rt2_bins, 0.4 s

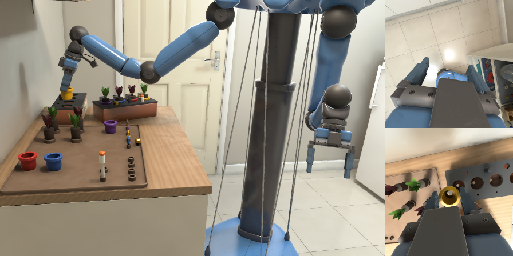R 336 -791 171, 18 -25 -95, -81 -59 0, 53. L 410 273 77, 37 7 -93, 17 -99 -1, 94. Base. Camera 1378 248 495, -87 -37 -33, -41 91 5

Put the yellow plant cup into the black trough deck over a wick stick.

0 114 109 110 129 128 127 125 128 128 128 128 128 128 0 128 128 128
